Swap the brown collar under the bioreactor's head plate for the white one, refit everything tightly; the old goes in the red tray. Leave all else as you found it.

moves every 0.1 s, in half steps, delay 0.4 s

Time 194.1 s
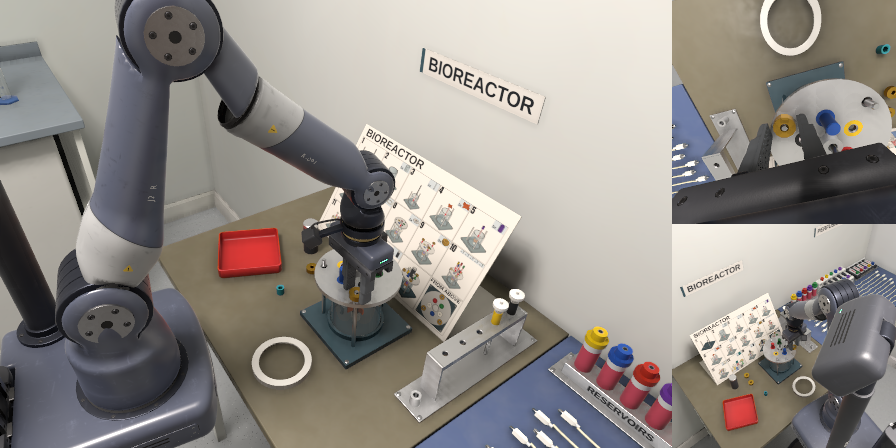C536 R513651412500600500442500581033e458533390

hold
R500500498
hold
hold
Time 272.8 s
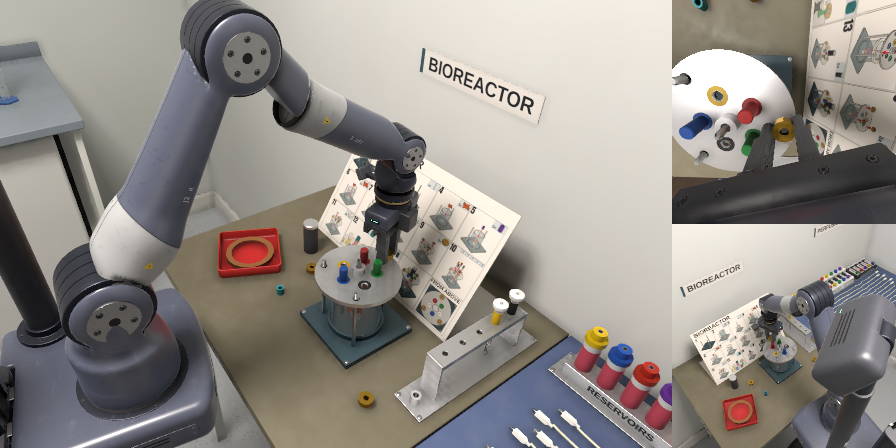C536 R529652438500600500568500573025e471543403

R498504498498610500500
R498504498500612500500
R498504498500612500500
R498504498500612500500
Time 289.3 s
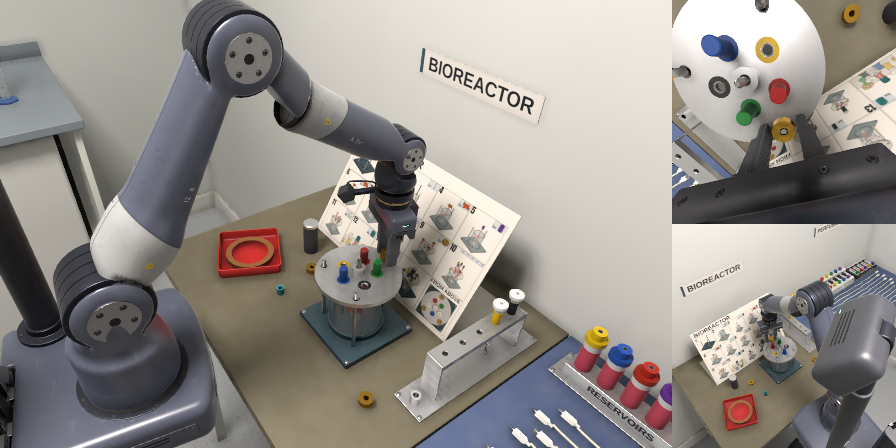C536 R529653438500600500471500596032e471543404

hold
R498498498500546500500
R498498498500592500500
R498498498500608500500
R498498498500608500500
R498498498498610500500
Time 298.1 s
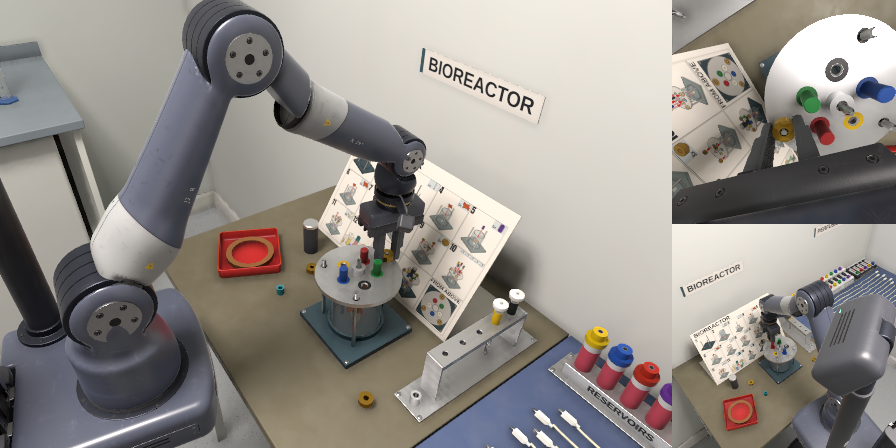C536 R529653438500600500405500469025e471543404

R498496498500564500509
R498498498500524500500
hold
hold
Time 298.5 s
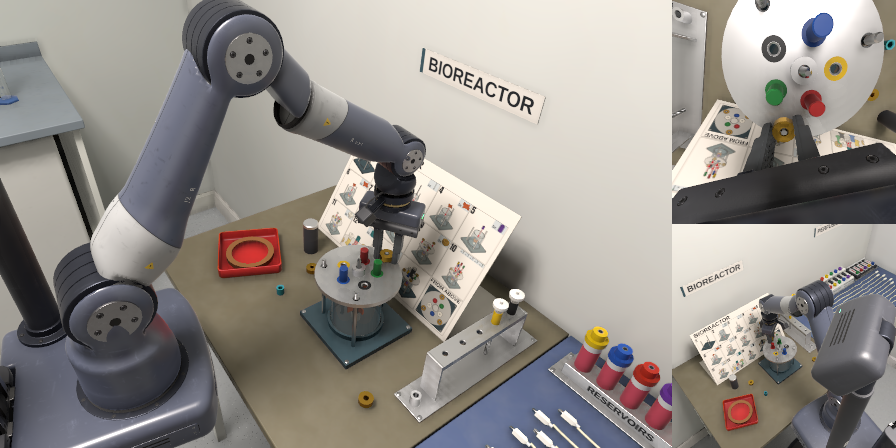C536 R529653438500600500418500557025e471543404

hold
R500470498
R498444500500494500500
R487450510500460500500
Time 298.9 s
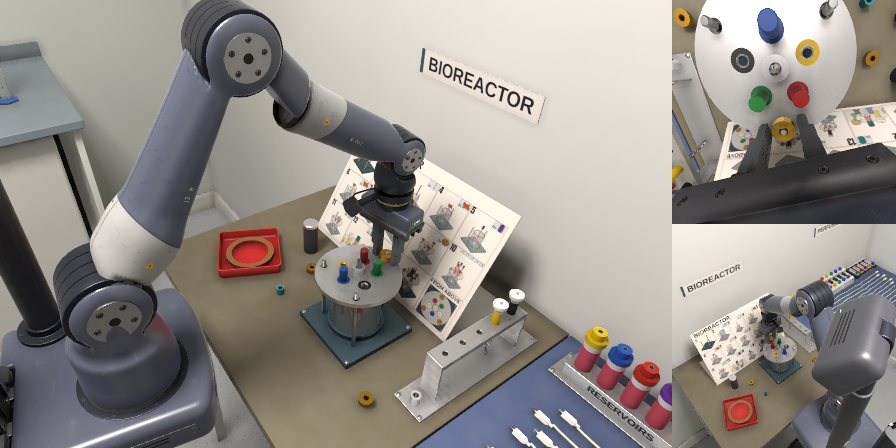C536 R529653438500600500430500572034e471543403

R472472519500422500506
R455486533500400500500
R444498541500394500500
R440506543500392500500
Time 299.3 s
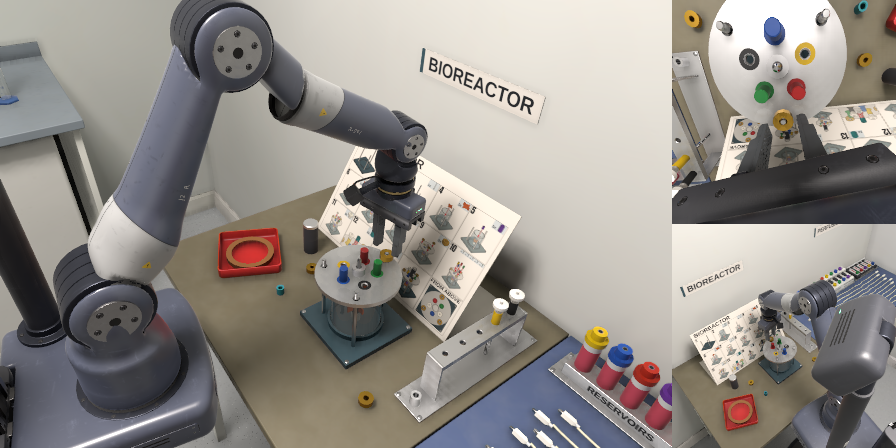C536 R528645438500600500426500568034e468541402

R439512543500392502500
R441520545502390502500
R442526543502390502500
R446532538500392502500
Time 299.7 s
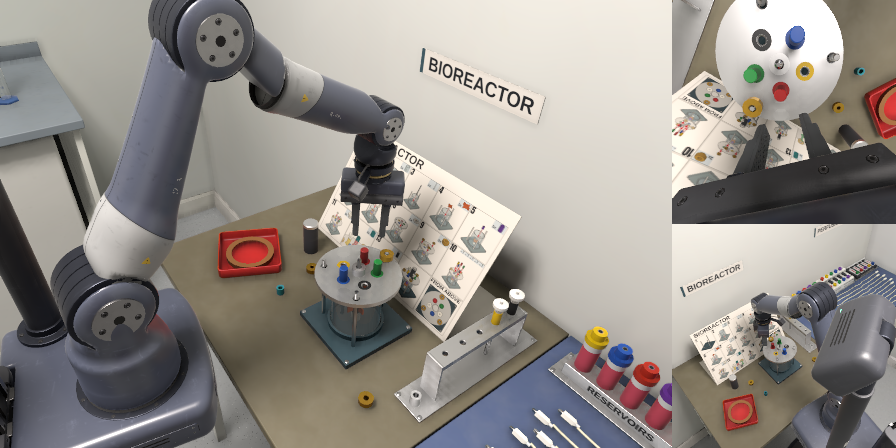C536 R517644448501600500401501490040e461538405

R448540536500390500500
R453546533502392500500
R457552531502392502500
R465558524500392502500
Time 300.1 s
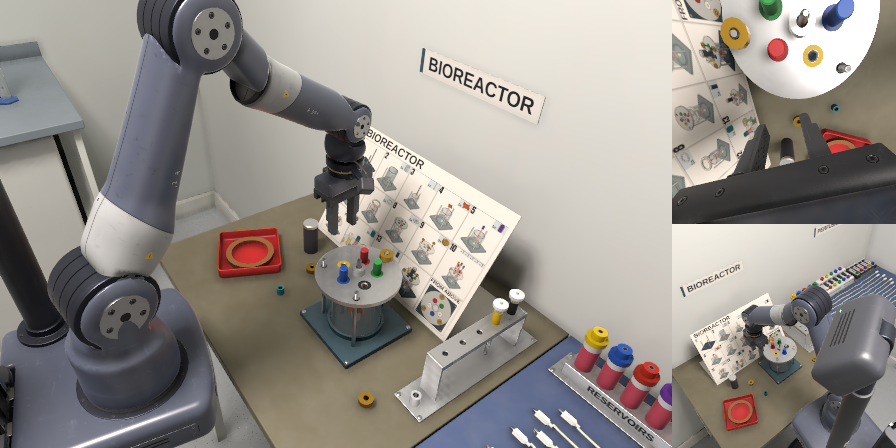C536 R504650458500600499440500420040e458539410

R470566520500388502500
R478568515502390502500
R485566508502392500500
R492554503502392500500
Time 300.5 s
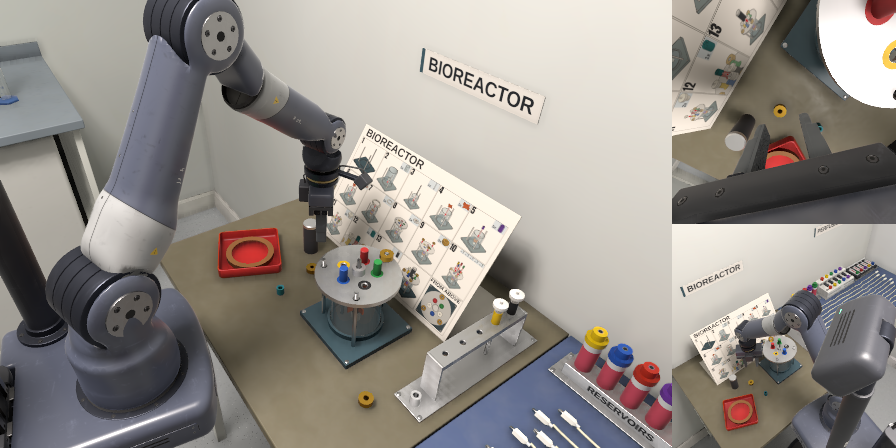C536 R496659464500600500508500400040e458542416

R496538500502398500500
R500518498502438500500
R500504496500478500500
hold
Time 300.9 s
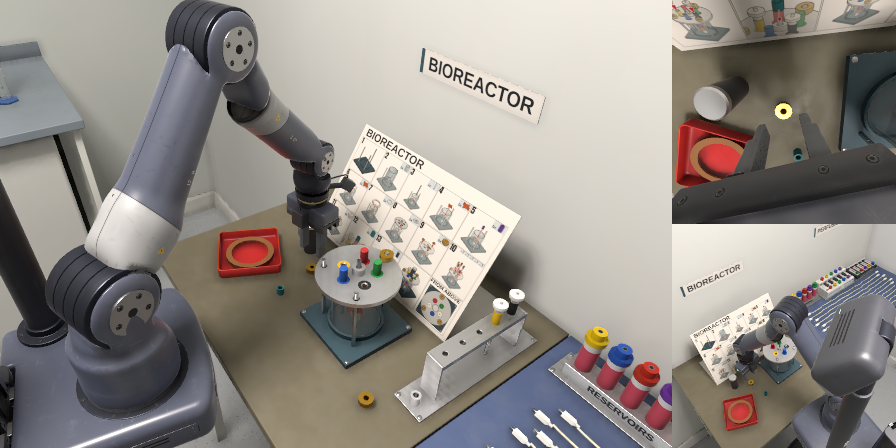C536 R492674468500600500579500438040e461549425

hold
R500516498
R500532498
R502538498
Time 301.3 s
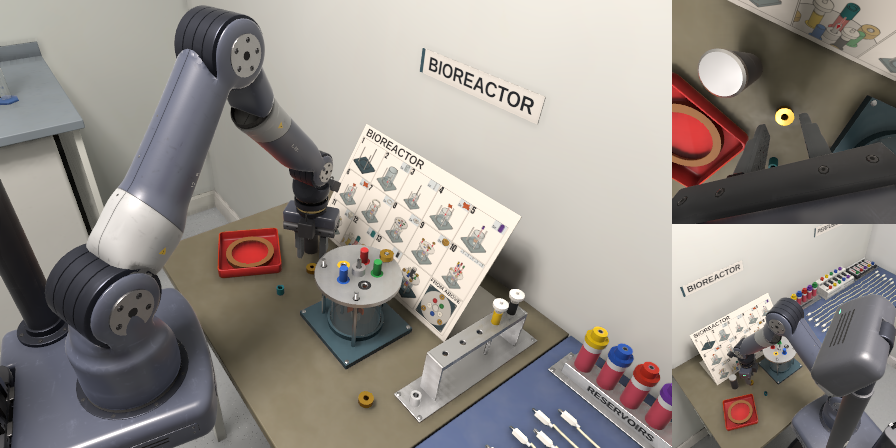C536 R492678468500600500596500473040e462551427

R500532496
R500526496
R500516498
R500508498
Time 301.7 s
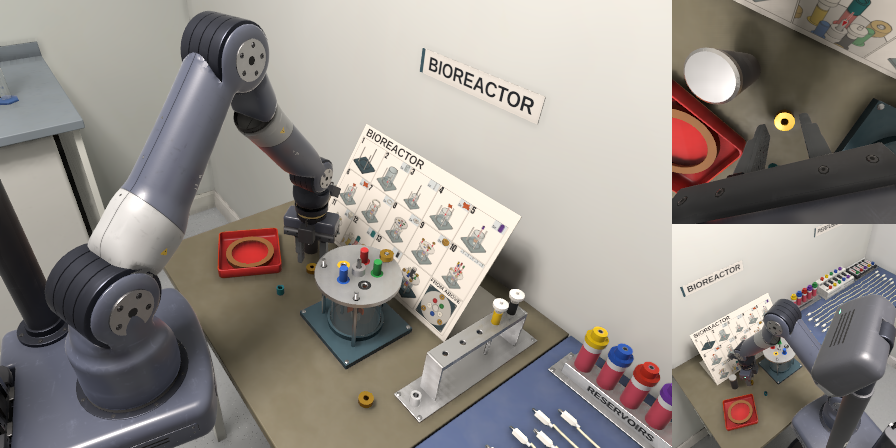C536 R492684468500600500596500472040e464555430

hold
hold
R500498498500500500460
hold
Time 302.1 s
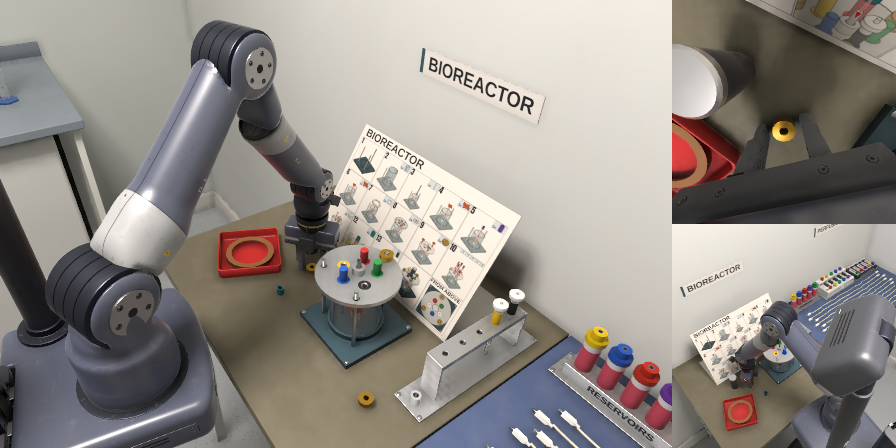C536 R492688468500600500596500472040e466558432

hold
hold
hold
hold
hold
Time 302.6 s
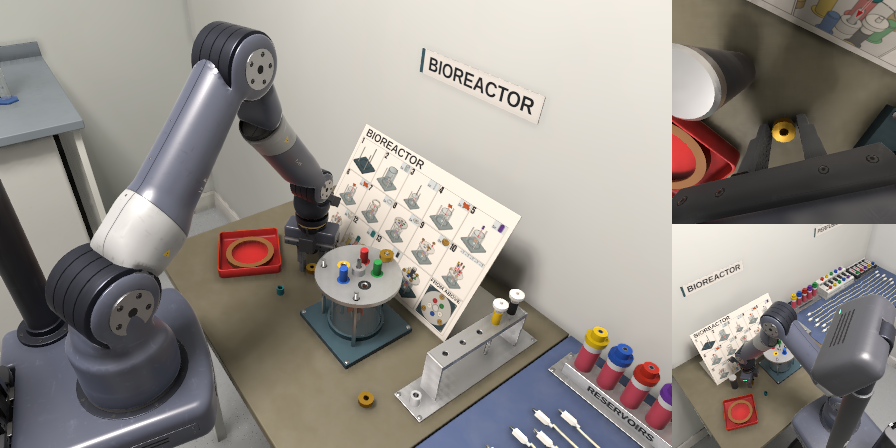C536 R492688468500600500596500472029e466558432

hold
R500486498
R500470498500498500500
R500444498500484500500
R500420496500466500500
R501404488500434502500
R503400477500404502500
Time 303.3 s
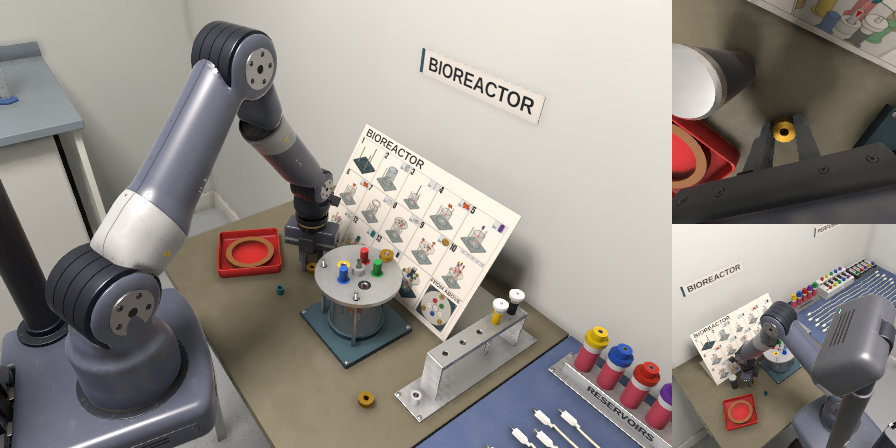C536 R492686468500600500596500472026e465556431

R508402465500388500500
R510410450500388500500
R514422432500388502500
R517434420500386502500
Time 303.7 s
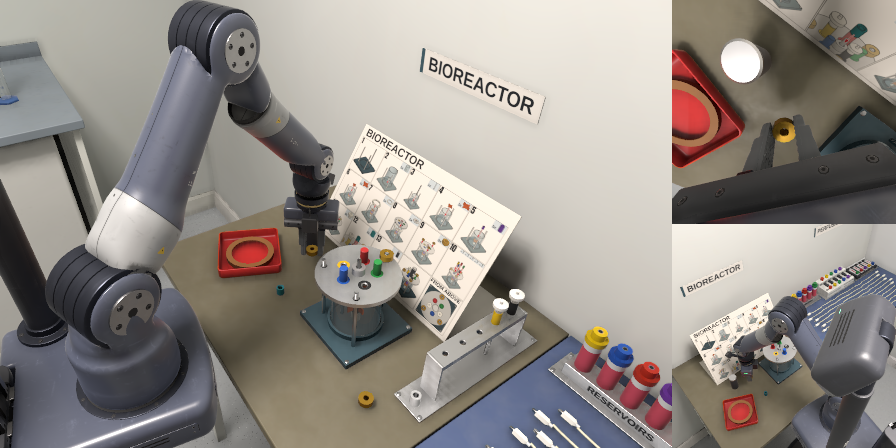C536 R492669466500600500600500509026e458545420

R518454409500384500500
R519472405500386500500
R517492420500388500500
R511506440500394500500
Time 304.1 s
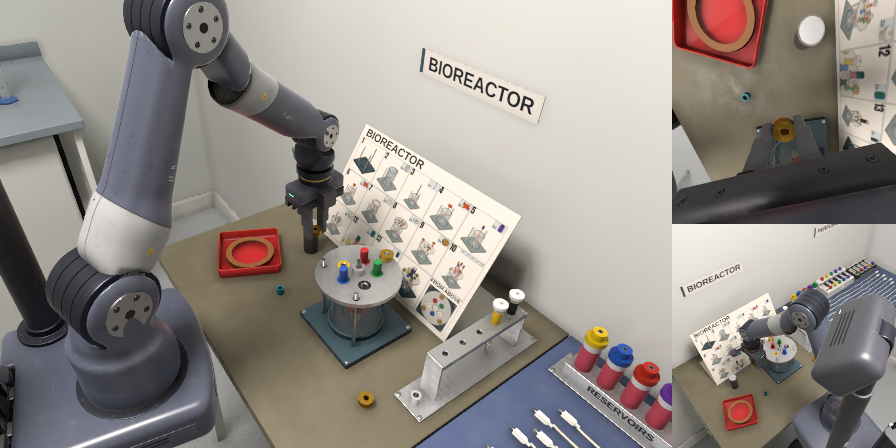C536 R494652457500600500568500573026e453537409

R506508467500432500500
R503502488500476500500
hold
hold
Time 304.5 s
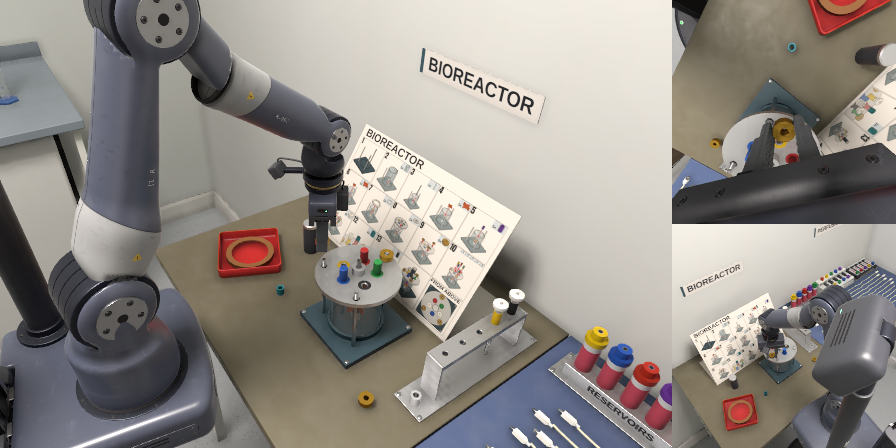C536 R498646438500600500490500599026e449532397

R498514500
R498528498
R498528498
R500518498
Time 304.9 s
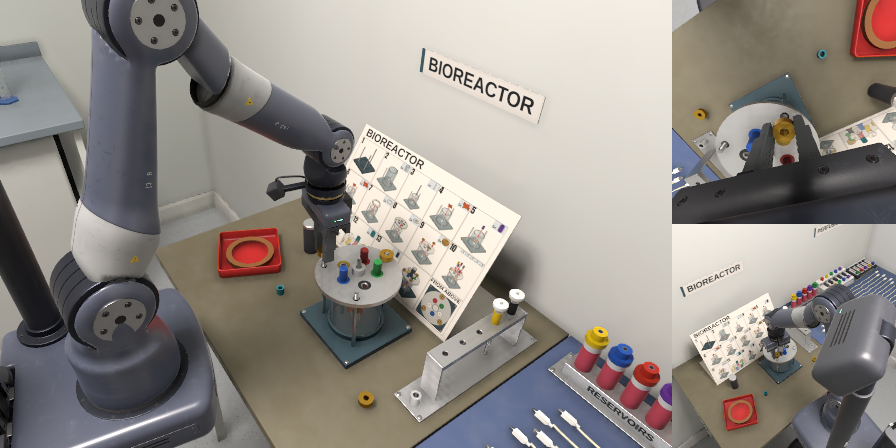C536 R499647433500600500460500592026e449531395

R500508498
hold
hold
R500504500500546500500
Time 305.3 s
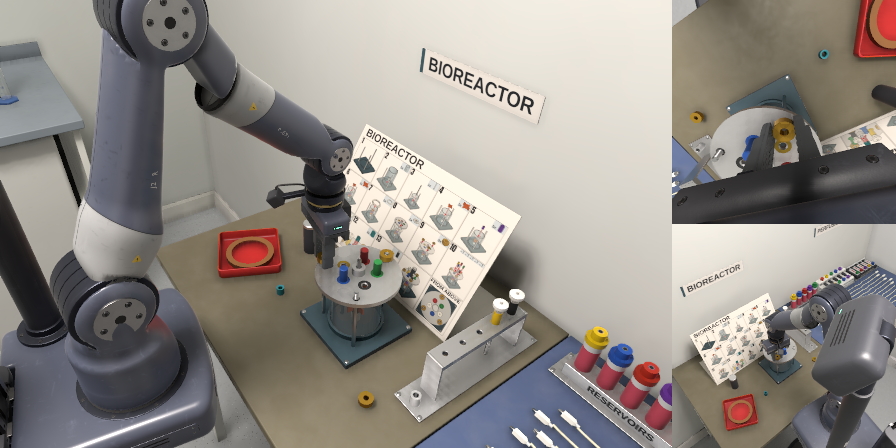C536 R498652433500600500460500592026e452533397

R500504500500592500500
R500504500500608500500
R500504498500610498500
R500504498500610498500
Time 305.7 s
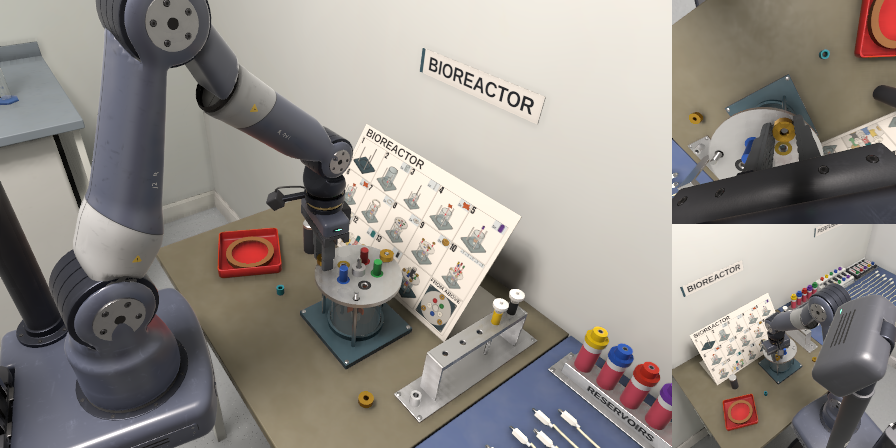C536 R498652433500600500464500593026e452533398

R500504498498610500500
R500504498498612500500
R500504498500612500500
R500504498500610500500
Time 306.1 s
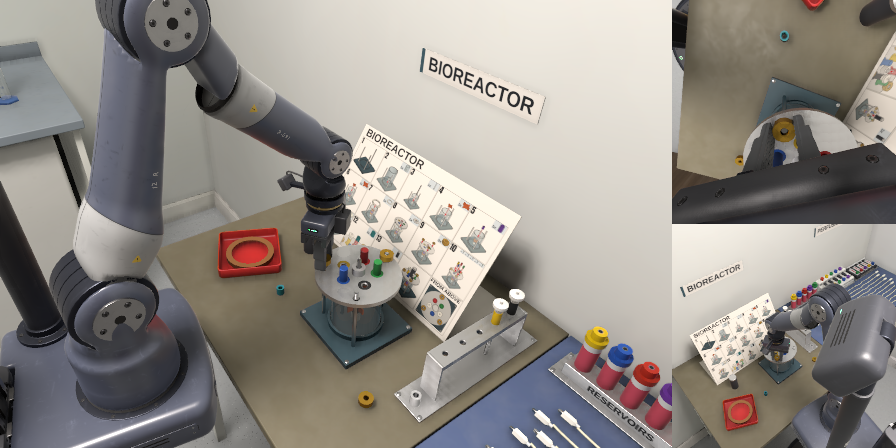C536 R498652433500600500542500591026e452533397

R500504496498610500500
R500504496498610500500
R498504496498612500500
R498504496498612500500
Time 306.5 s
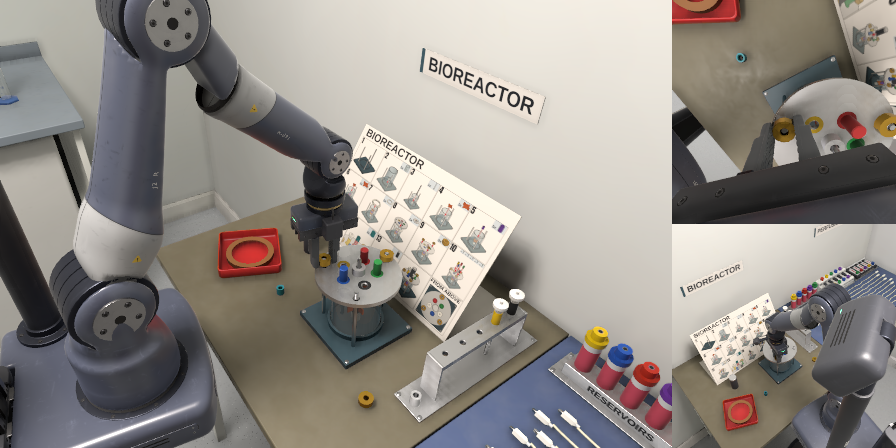C536 R499652434500600501598500522026e452533397

R498504496498610500500
R498504496498610500500
R498504496498610500500
R498504498498612502500
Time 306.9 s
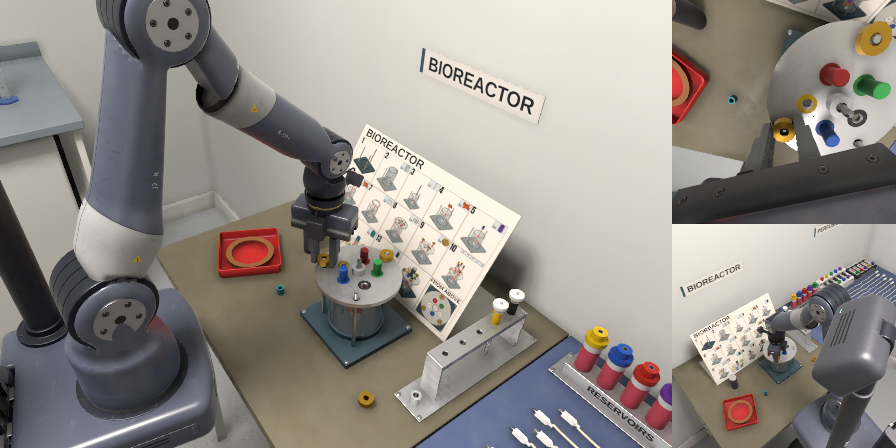C536 R499652434501600501582500443026e452533397

R498504498498612502500
R496504498498612500500
R496504498498612500500
R496502498498612500500
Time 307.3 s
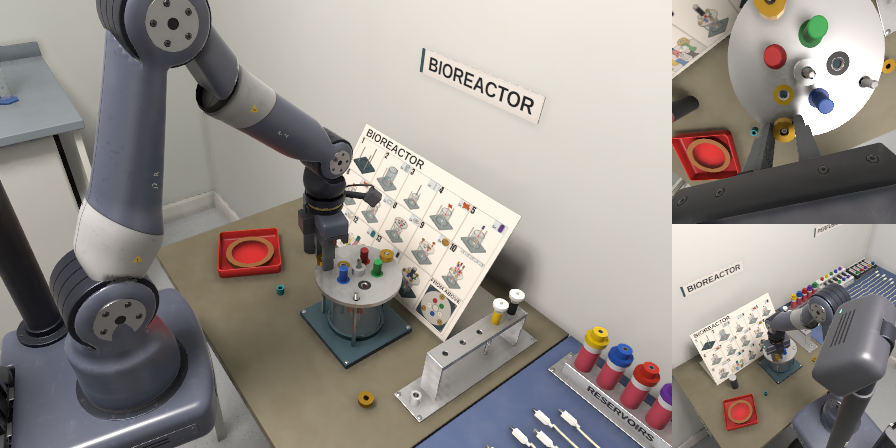C536 R499652433500600500515500401026e452533397

R498504498498604500510
R498502500500566502507
hold
R498502500
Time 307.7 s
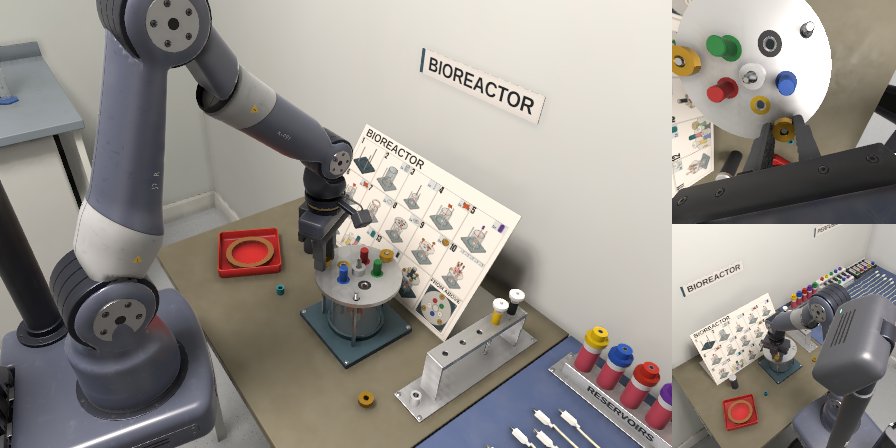C536 R499652433501600500446501416026e452533397

hold
hold
hold
hold
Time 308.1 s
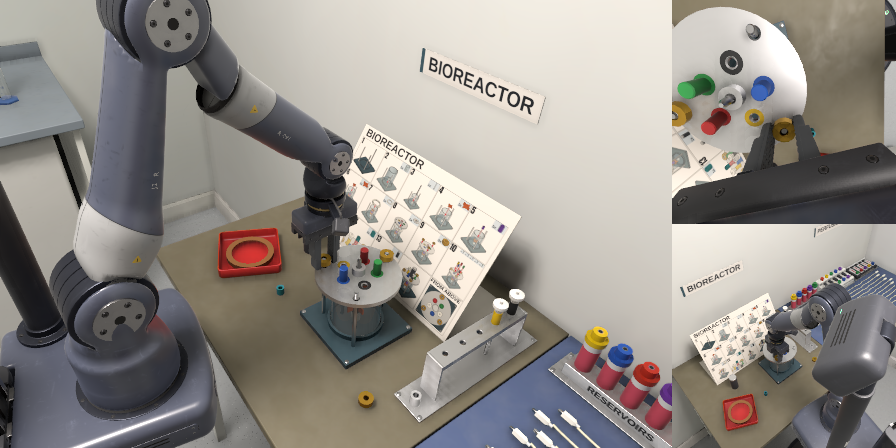C536 R499652433500600500418501443028e452533397

R500500498500456500500
R500500498500410500500
R500500498500392500500
R498498498500390500500
R498498498502390500500
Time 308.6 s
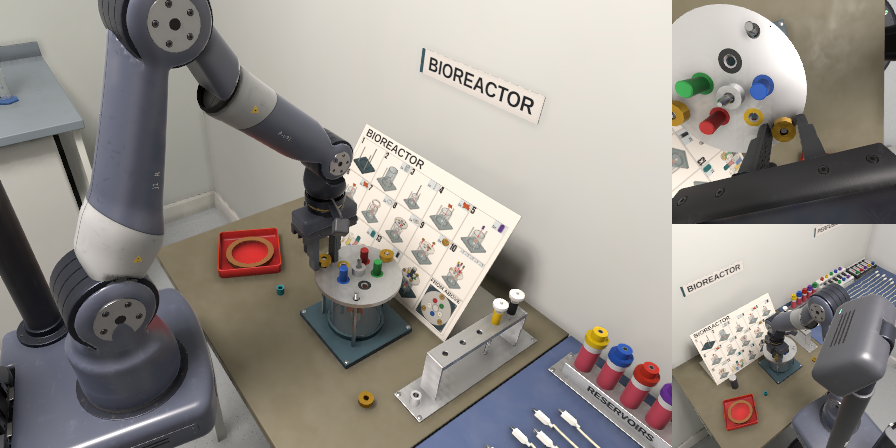C536 R499653433500600500420500440033e453533398

R500500498502392500500
R500500498500390500500
R500500498500390500500
R500498498500392502500
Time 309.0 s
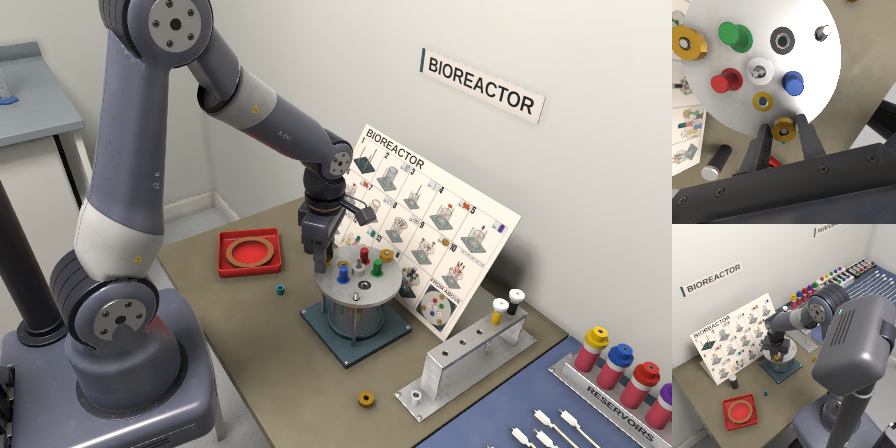C536 R498652433500600500488500401033e452533398

R500498498500390502500
R500500500502392500500
R500500498502390500500
R500500498500390500500
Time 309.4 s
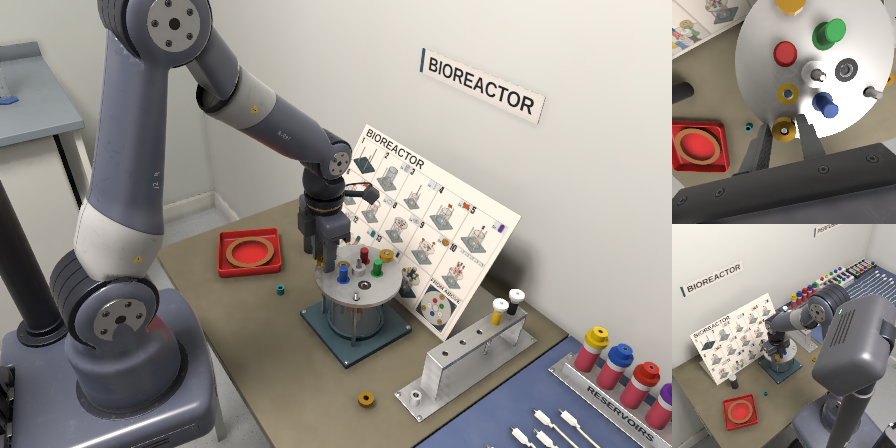C536 R499653433500600500564500423033e453533398

R500498498500390500500
R500500498502390500500
R500500498502390500500
R500500498500390500500
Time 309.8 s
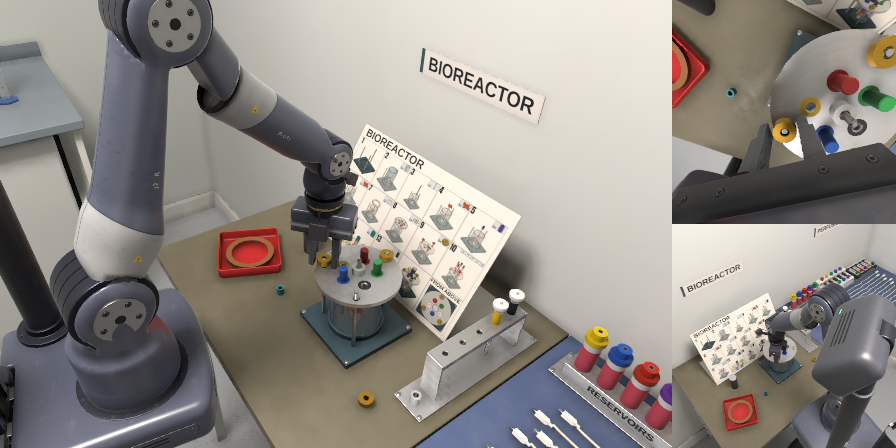C536 R499653433500600500600500494033e453533398

R500498498500392500500
R500498498500390500500
R500498498502390500500
R498500500502390500500
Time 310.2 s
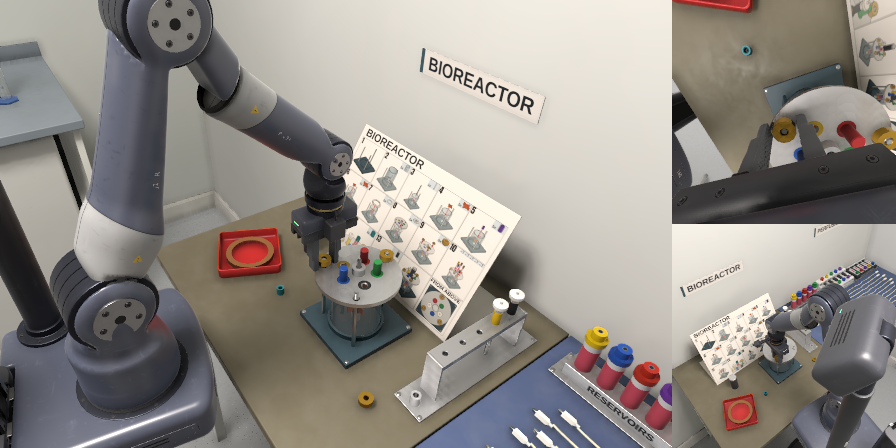C536 R499653433500600500578500562033e453533398

R500500498500398500500
R500500498500438500500
R500498498500476500500
hold
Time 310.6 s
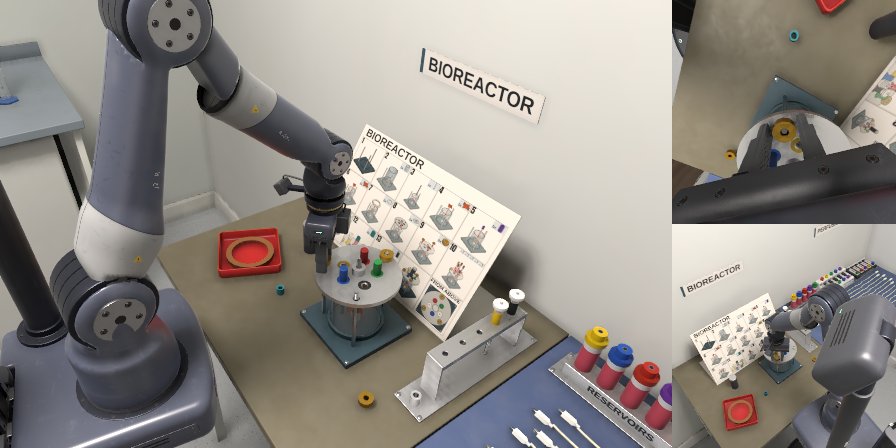C536 R499653433500600500509500600033e452533398

R500500500500500500467
R500500500
hold
hold
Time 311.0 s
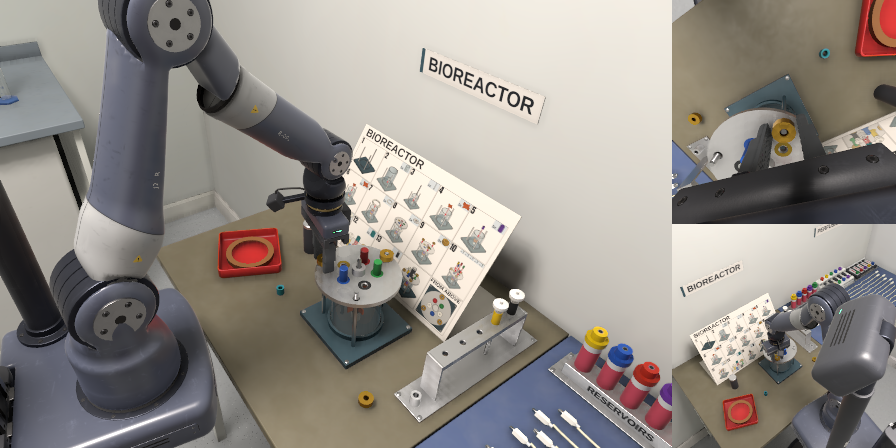C536 R499653433500600500460500592033e452533398

hold
hold
R500498498500546500500
R500498498500592500500
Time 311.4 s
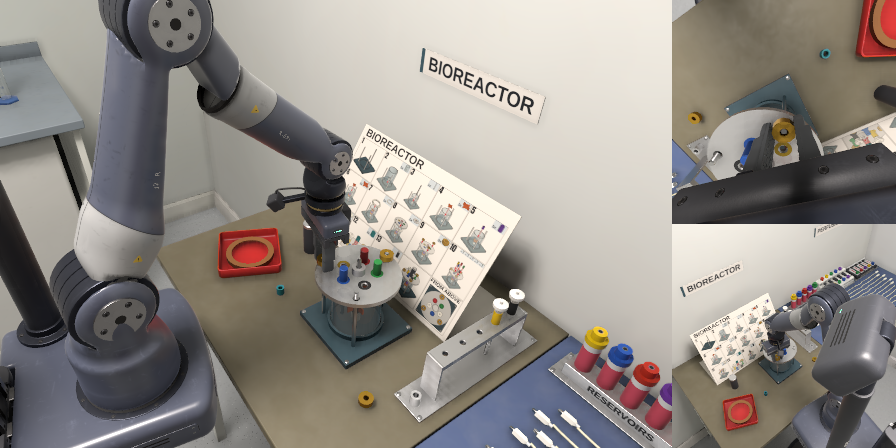C536 R499653433500600500460500592026e453533398

R500498498500608500500
R500498498500610500500
R500498498500608500500
R498498498500608500500
R498498498498608500500
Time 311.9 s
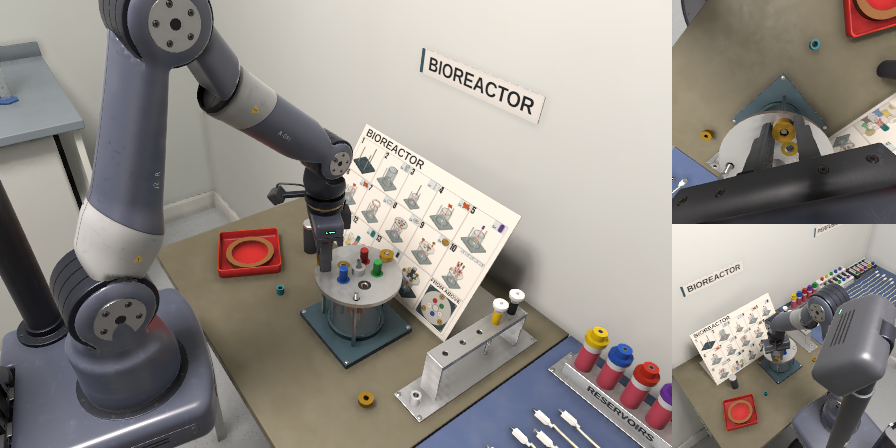C536 R499653433500600500492500600026e453533398

R498498498498608500500
R498498498498610500500
R498498498498610500500
R498498498498610500500
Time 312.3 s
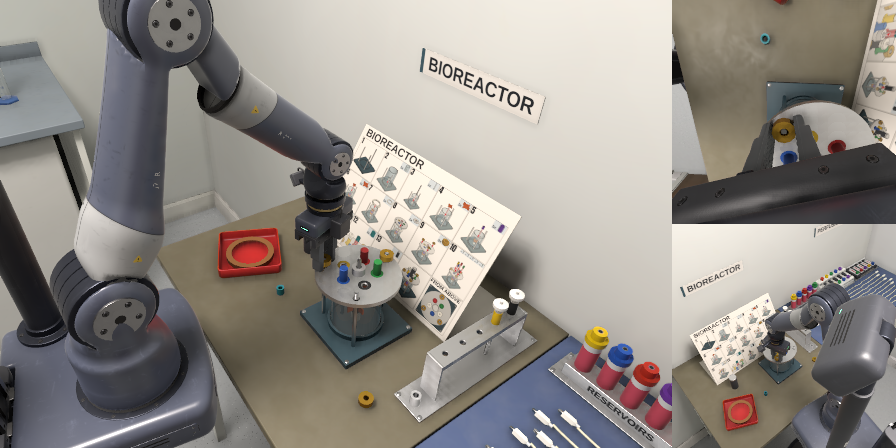C536 R499653433500600500575500566026e453533398

R498498498498608500500
R498498498498612500500
R498498498500610500500
R498498498500610500500
